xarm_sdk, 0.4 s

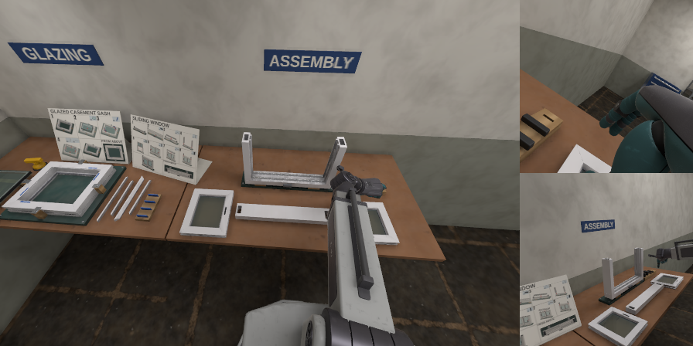R 612 -254 153, 25 -34 -91, 11 -92 38, 53, tips 15 14 122, 23 82 123, 6 81 123, -9 31 78, -18 32 70. Base. Head 5 48. Camera 32 177 873, 67 6 -74, 9 -100 0
arm.set_servo_cartesian([611.7, -254.4, 153.5, 157.3, -11.1, 11.2])
arm.set_gripper_position(483)
arm.move_thumb(15.2, 13.7, 121.8)
arm.move_index(23.5, 81.9, 123.1)
arm.move_middle(6.1, 81.5, 122.7)
arm.move_ring(-8.9, 31.4, 78.3)
arm.move_little(-18.4, 31.9, 70.1)
base.move(0.0, 0.0, 0.0)
head.move(4.9, 48.0)

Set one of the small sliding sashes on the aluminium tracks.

arm.set_servo_cartesian([571.3, -281.0, 140.8, 169.1, -4.9, 4.7])
arm.set_gripper_position(489)
arm.move_thumb(15.3, 13.8, 122.0)
arm.move_index(23.4, 82.5, 123.1)
arm.move_middle(6.1, 81.3, 122.8)
arm.move_ring(-8.9, 31.6, 77.3)
arm.move_little(-18.2, 32.2, 70.8)
base.move(0.0, 0.2, 0.0)
